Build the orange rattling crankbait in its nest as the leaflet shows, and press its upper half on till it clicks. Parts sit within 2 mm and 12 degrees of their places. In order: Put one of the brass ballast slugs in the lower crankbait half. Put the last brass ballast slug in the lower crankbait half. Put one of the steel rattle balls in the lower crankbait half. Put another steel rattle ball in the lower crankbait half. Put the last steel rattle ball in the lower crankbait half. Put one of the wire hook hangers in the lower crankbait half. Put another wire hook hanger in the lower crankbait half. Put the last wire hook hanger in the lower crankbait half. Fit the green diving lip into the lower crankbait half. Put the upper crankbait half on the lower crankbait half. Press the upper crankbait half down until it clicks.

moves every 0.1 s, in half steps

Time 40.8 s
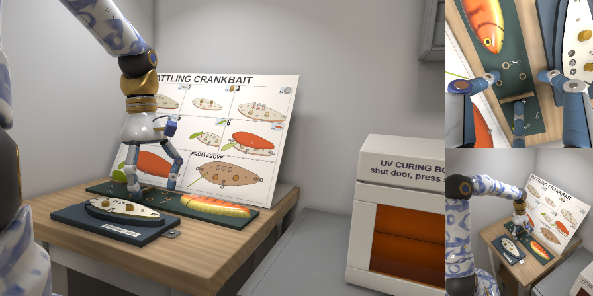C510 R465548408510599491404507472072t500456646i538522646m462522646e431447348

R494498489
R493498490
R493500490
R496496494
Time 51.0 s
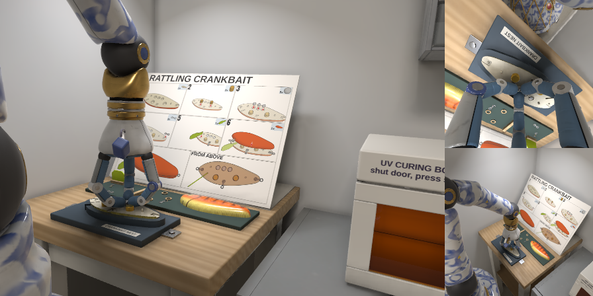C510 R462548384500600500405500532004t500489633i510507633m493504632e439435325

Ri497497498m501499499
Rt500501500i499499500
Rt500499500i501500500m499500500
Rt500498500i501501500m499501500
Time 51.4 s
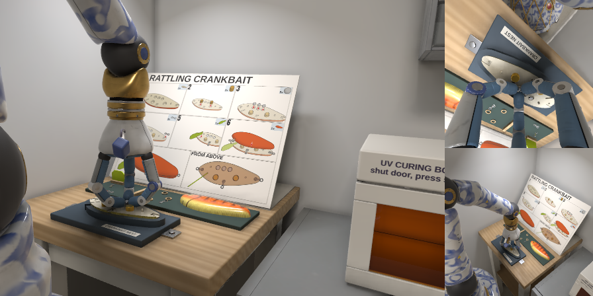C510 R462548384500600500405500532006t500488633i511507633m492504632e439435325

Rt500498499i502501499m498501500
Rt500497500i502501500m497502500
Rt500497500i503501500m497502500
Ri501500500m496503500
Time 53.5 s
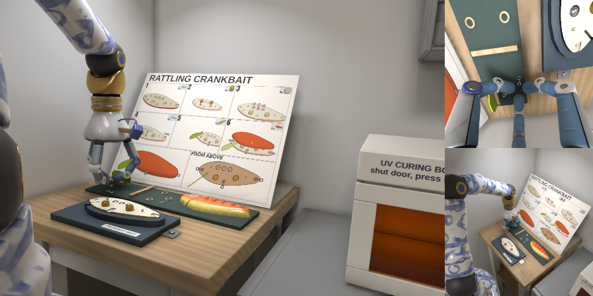C510 R443548416500600500409500458015t500484633i514508633m487508632e427447346

hold
R498512499
R497526501
R499526502
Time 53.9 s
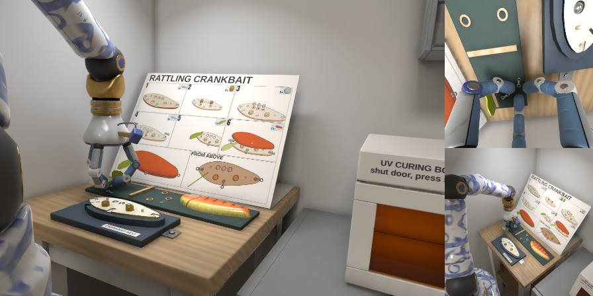C510 R442551416500600500409500458015t500484633i514508633m487508632e427448347

R500518500
R501510498
hold
hold
Rt500505500i496497500m504497500
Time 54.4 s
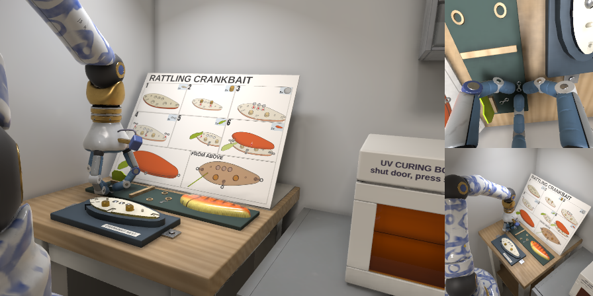C510 R442553416500600500409500458015t500484632i513508633m487508632e427448348

hold
Rt500505500i496497500
Rt500504500i496497500m504498500
Rt500504500i496498500m504498500
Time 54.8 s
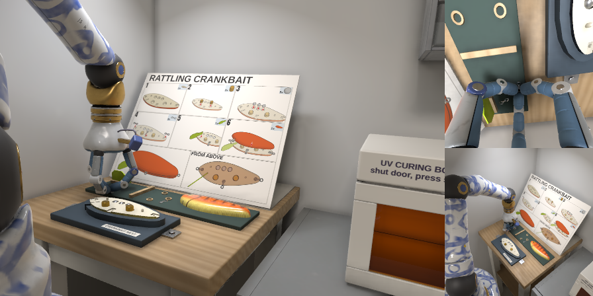C510 R442553416500600500409500458004t500490632i509505633m491505632e427448348

Rt500504500i496498500m504498500
Rt500500499i499500500m501500500
Rt500501499i498498498m502499498
hold
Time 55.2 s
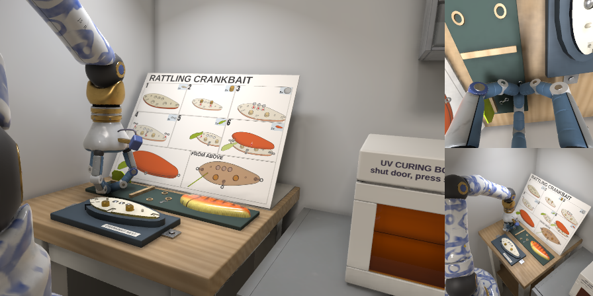C510 R442553416500600500409500458002t500491633i508505633m493504633e427448348

Rt500502499i497498498
Ri497499499
hold
hold
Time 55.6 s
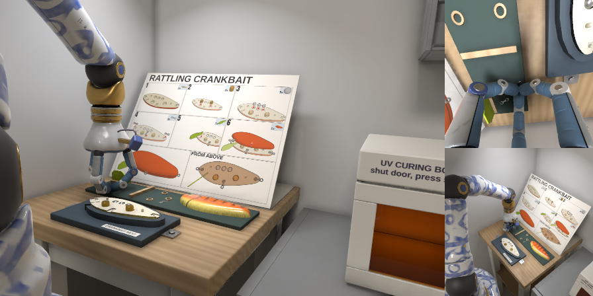C510 R443553416500600500409500458001t500491633i508505633m493504632e427448348

R500494500
R500486500
R501476494500498500500
R499468482500494500500
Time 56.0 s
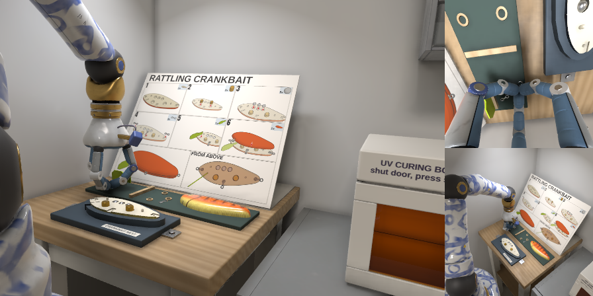C510 R443550415500600500409500458001t500491633i508505633m492504633e428447347

R499472453500490500500
R501480426500486500500
R501488415500484500500
R500496417498484499500e529468436
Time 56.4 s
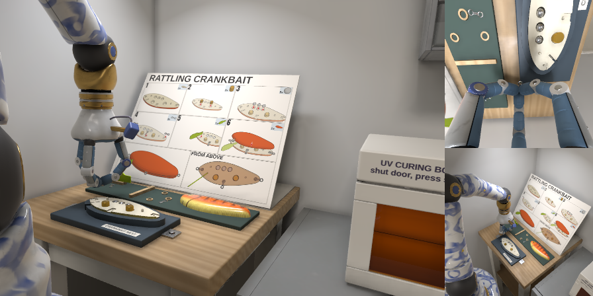C510 R442546403500600501413500450001t500491633i508505633m492504633e433439333

R500502436498490499500e521480454
R499504458
R500502480
R501500494
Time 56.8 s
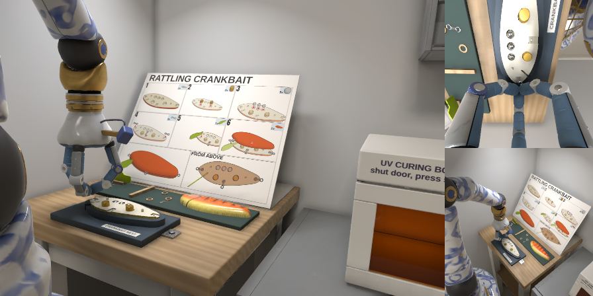C510 R442546391500600501416500445001t500491633i508505633m492504633e437435326

hold
hold
hold
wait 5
R502502501500488500500
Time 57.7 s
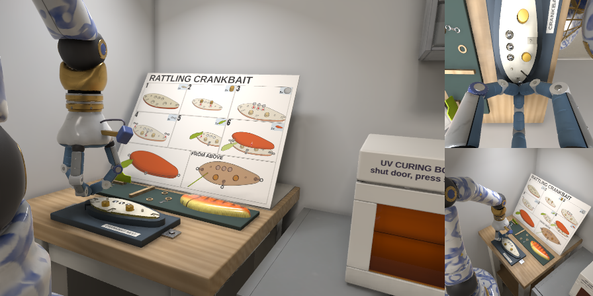C510 R442546391500600500417500444001t500491633i508505633m492504633e437435326

R503504503500478500500
R504506502500482500500
R502508501500492500500
R500508500
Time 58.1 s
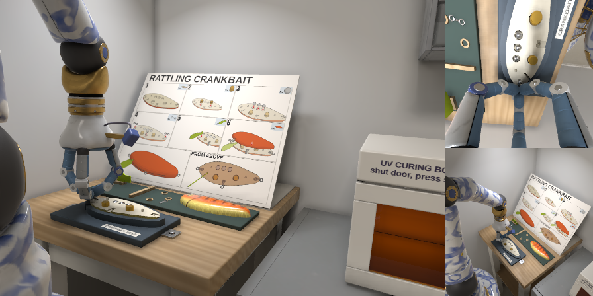C510 R443548391500600500424500435001t500491633i508505633m492504633e437436327

R500506500
hold
hold
hold
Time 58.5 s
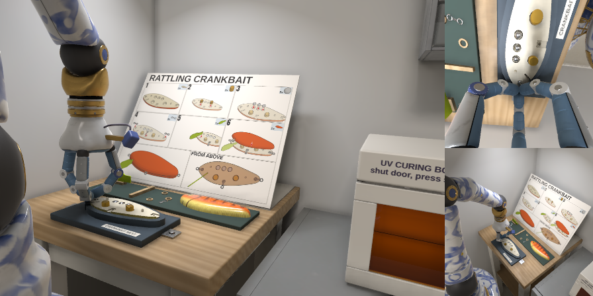C510 R443549391500600500424500436001t500491633i508505633m492504633e437436327

hold
hold
hold
hold
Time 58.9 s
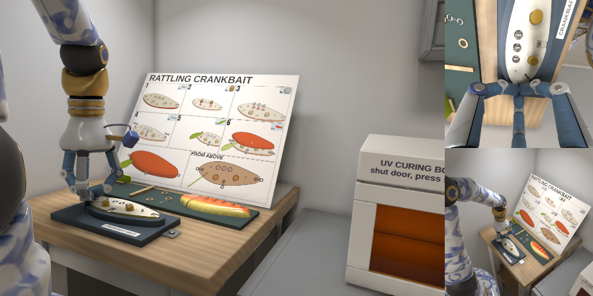C510 R443549391500600500424500436001t500491633i508505633m492504633e437436327

hold
hold
hold
hold
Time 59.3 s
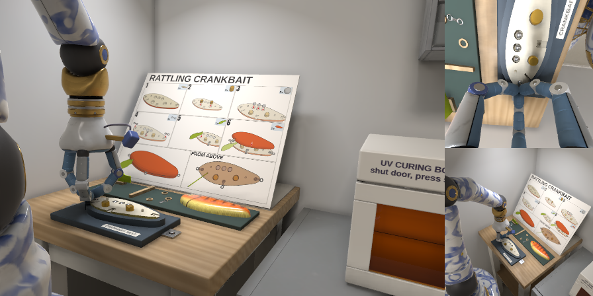C510 R443549391500600500424500436001t500491633i508505633m492504633e437436327

hold
hold
hold
hold
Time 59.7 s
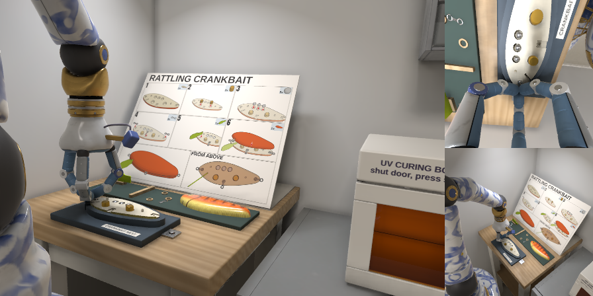C510 R443549391500600500424500436001t500491633i508505633m492504633e437436327

hold
Rm501499500
Rt500501500i499499500
Rt500499500i501500500m499500500
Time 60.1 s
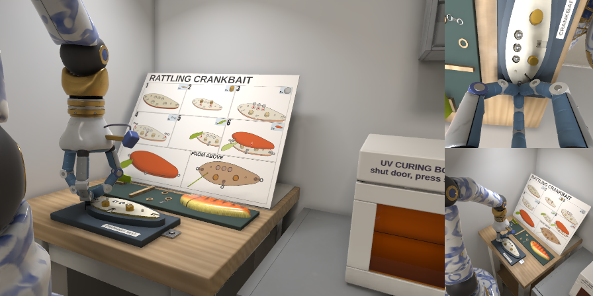C510 R443548391500600500424500436001t500491633i508505633m492504633e437436327

Ri501501500m499501499
Rt500498500i502501500m498501500
Rt500495500i504503500m496503500
Rt500494500i505503500m495503500
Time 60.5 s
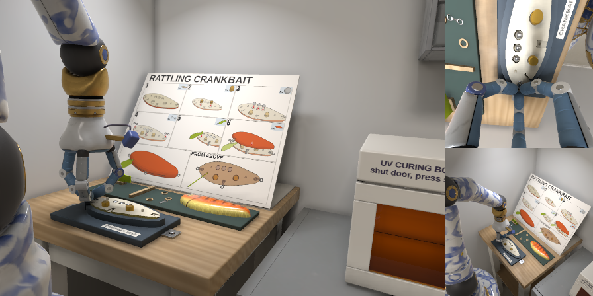C510 R443548391500600500424500436008t500488633i510506633m490506633e437436327

hold
hold
Ri501500500
hold
R507494503500508500500
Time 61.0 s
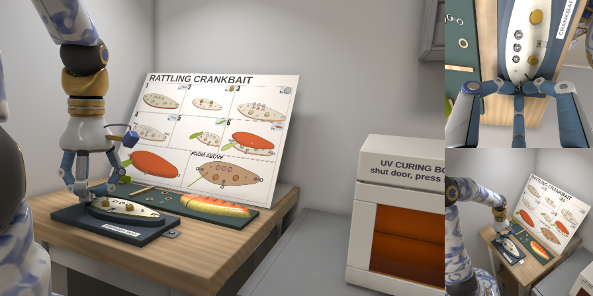C510 R443548391500600500424500436015t500484633i513508633m487508633e437436327

R519488506500522500500
R523488508500548500500
R523492508500574500500
R521498507500588500500e483506508
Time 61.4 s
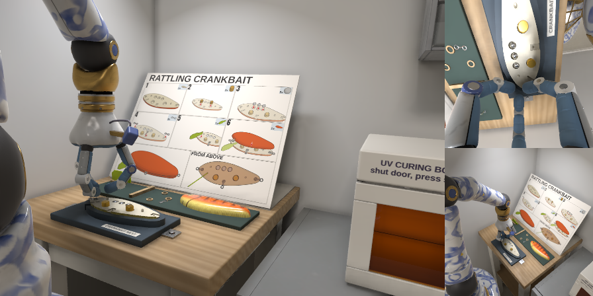C510 R447546393500600500406500466015t500484633i513508633m486508633e437436328

R519500506500592500500e478508510
R517500506500590500500e478508510
R515498505500590500500
R515500507499590497500
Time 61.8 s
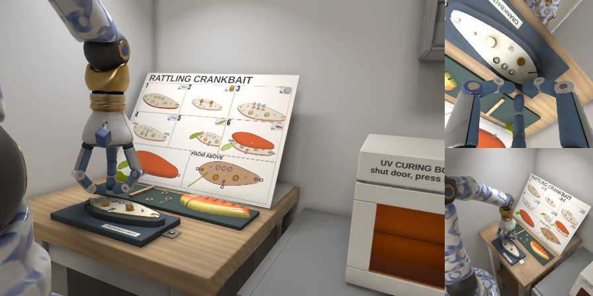C510 R451546394499600500404499527015t500484633i513508633m486508633e432438330

R515500507499590497500
R513500506500592500500e469514510
R514500504500590500500e466516513
R514500504500590500500e465516515
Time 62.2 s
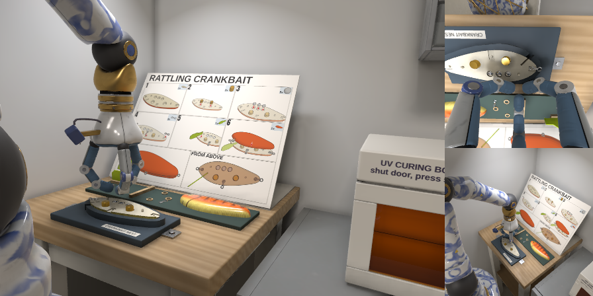C510 R454546395500600500452500587015t500484633i513508633m486508633e425441333

R515500505501590498500e465518515
R514500504501590498500e464522517
R513500506500590500500e463526518
R513500506500590500500e462528520
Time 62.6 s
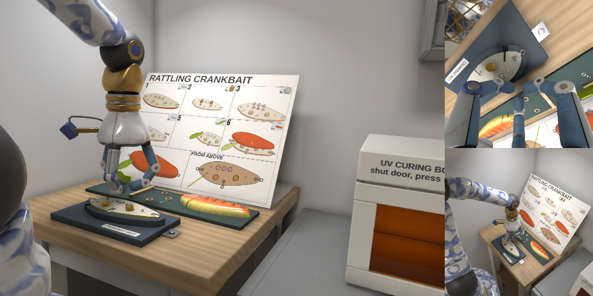C510 R457546396500600500520500598015t500484633i513508633m486508633e417446337

R514500504500590500500e464530521
R514500504501590498500e464530521
R514500504501590498500e468532523
R514500504500590500500e470536524
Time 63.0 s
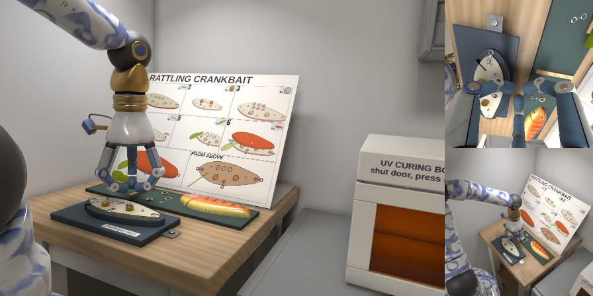C510 R460546397500600500578500562015t500484633i513508633m486508633e410453342

R515500505500590500500e472538527
R515500507500592500500e474538528
R513500506500590500500e478536525
R515500505501590498500e480538526
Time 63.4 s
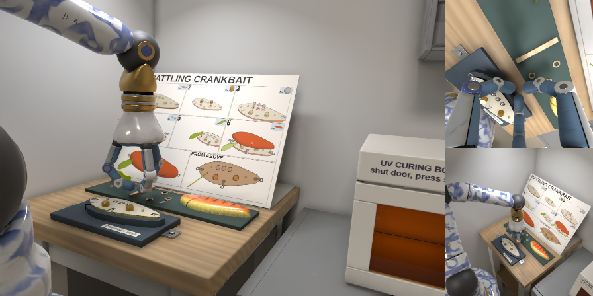C510 R463546398500600500600500497015t500484633i513508633m486508633e404461348

R515500505501590498500e483538527
R515500505500590500500e488538527
R517500506502592501500e492538527
R521500507500592500500e496536529
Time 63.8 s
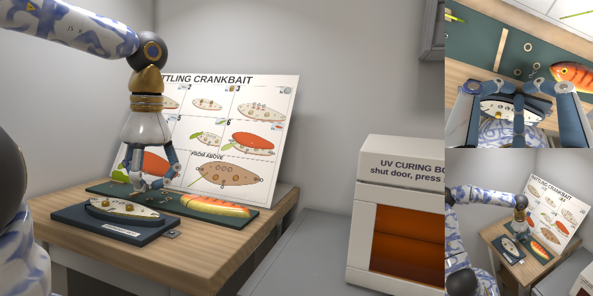C510 R467546400500600500574500433015t500484633i513508633m486508633e401470354

R523500508500588500500e499536530
R525504509500566500500
R500500500500502500500
hold
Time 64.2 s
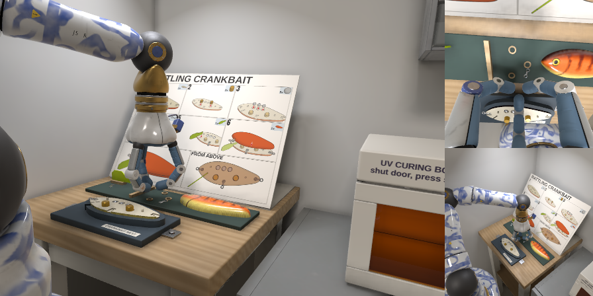C510 R469546400500600500558500419015t500484633i513508633m486508633e401472356

hold
hold
hold
R509498504500516500500
R519496506500530500500
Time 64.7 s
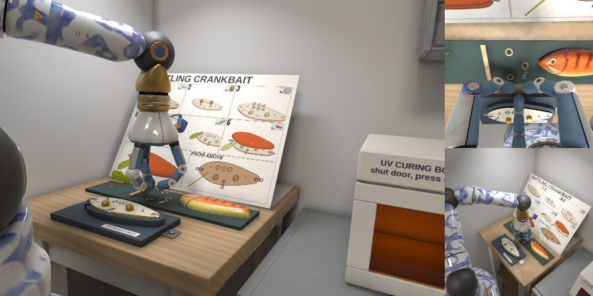C510 R470546401500600500551500414015t500484633i513508633m486508633e402472357

R519504506501534498500
R515510505501532498500
R507508503500520500500
R504504502
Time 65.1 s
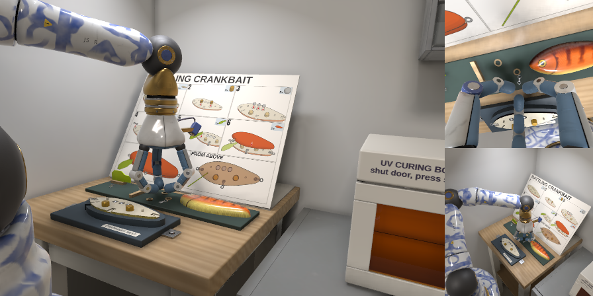C510 R473548402500600500534500406015t500484633i513508633m486508633e403475360

hold
hold
hold
R501514498
R501528498e496516509
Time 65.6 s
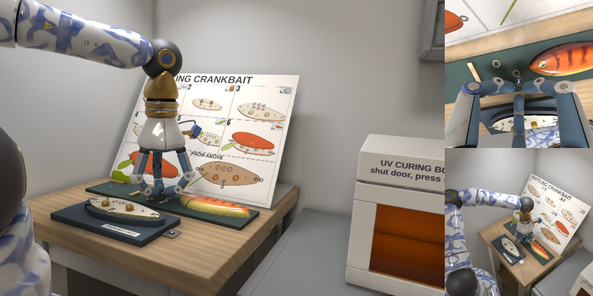C510 R473550401500600500535500406015t500484633i513508633m486508633e403475361

R500528500
R500522500
R499514502
R497506503
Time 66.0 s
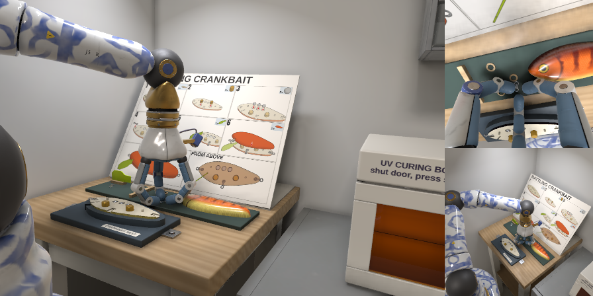C510 R473553401500600500534500406014t500484633i513508633m486508633e403478362

hold
Ri501500500
Rt500503500i498498500m502499500
Rt500505500i496497500m504497500
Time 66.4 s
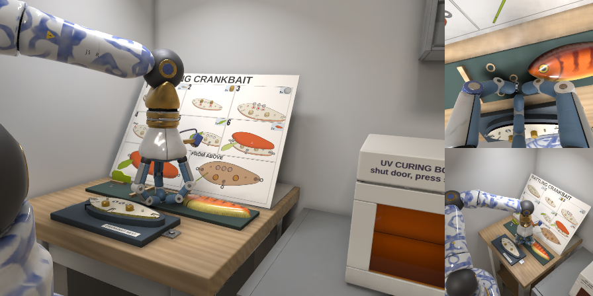C510 R473553401500600500534500406012t500486633i512507632m487507633e403478362

Rt500505500
Rt500505500i496498500m504497500
Rt500505500i496498500m505498500
Rt500505500i496498500m505498500
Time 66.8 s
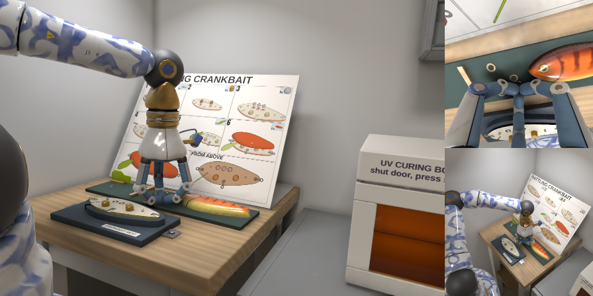C510 R473553401500600500534500406002t500491633i508505633m492504633e403478362

Rt500500499i500500499m505498500
Rt500502498i497498498m502499498
R497504503
Ri497498498
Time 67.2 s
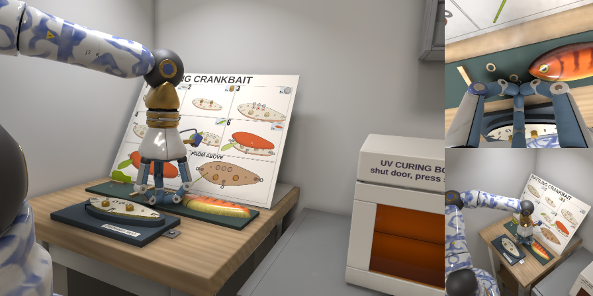C510 R473553401500600500534500406001t500491633i508505633m493504633e403478362

hold
hold
R497494503
R497484501500496500500
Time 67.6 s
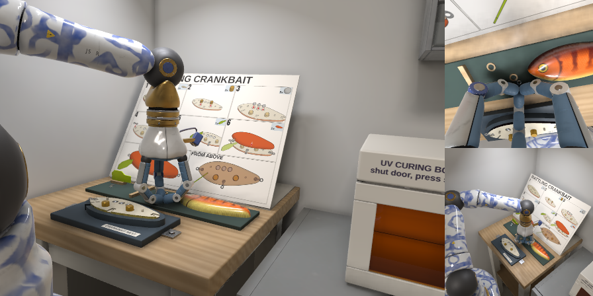C510 R474552401500600500535500406002t500491633i508505633m493504633e403478362

R497472492500472500500
R497500501500500500500
hold
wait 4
Re512470488
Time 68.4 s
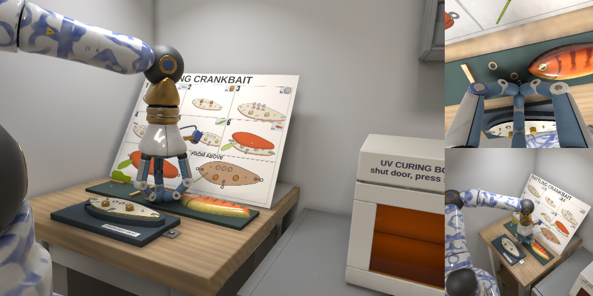C510 R473552401500600500535500406002t500491633i508505633m493504633e403477362

R497502501e534432474
R501500498e548416467
Re558418465
Re562426464
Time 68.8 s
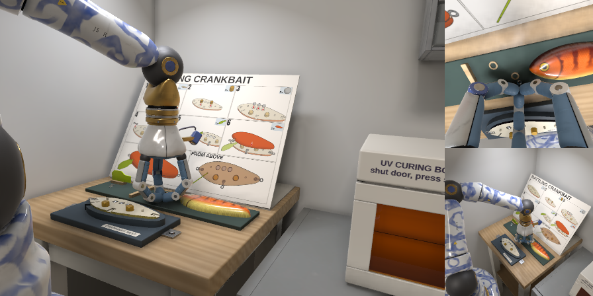C510 R473552401499600500535500406002t500491633i508505633m493504633e413460355

Re565438468
Re566446471
Re565454472
R498500499e564462476
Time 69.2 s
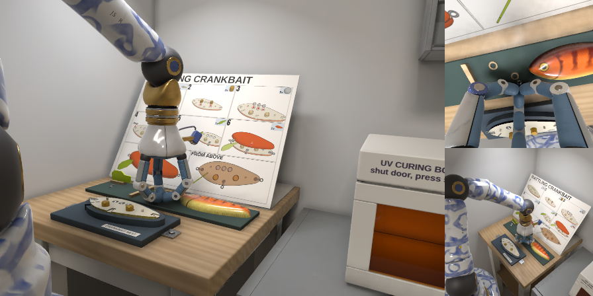C510 R473552401500600500535500406002t500491633i508505633m493504633e427448348

Re556472479
R500498500
hold
hold
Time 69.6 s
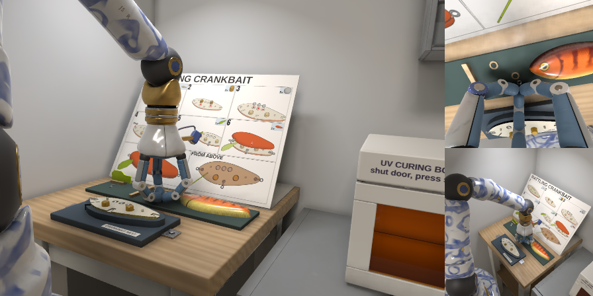C510 R473552401500600500535500406001t500491633i508505633m493504633e434444345

hold
R501492498
R502484496500494500500
R503476484500472500500
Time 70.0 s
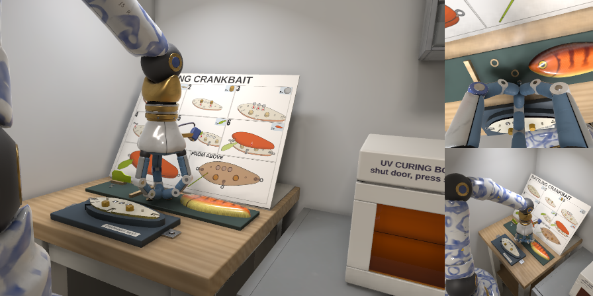C510 R473549400500600500540500408001t500491633i508505633m493504633e435443344

R507472470500446500500
R509480460499424502500
R508492458497412501500
R507498459498408499500
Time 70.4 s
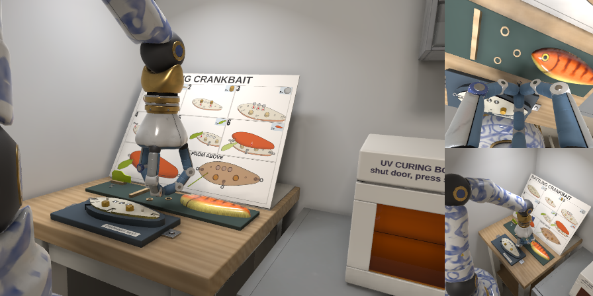C510 R475546392500600500585500447001t500491633i508505633m493504633e442438334

R509500460500406500500
R508500462499406502500
R509498460497408501500
R509498456500406500500
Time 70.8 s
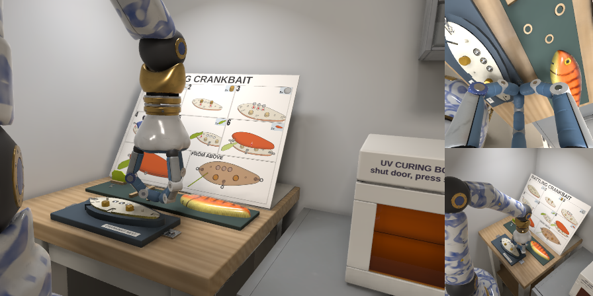C510 R477546383500600500599500516001t500491633i508505633m493504633e448434326

R509500451500412500500
R510502454497436501500
R508502462497462501500
R504502477500484500500
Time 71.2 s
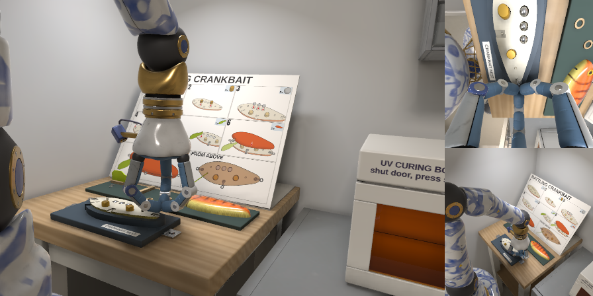C510 R479546373500600500583500556001t500491633i508505633m493504633e453432317

R501500492
R501500498498500499500
hold
hold
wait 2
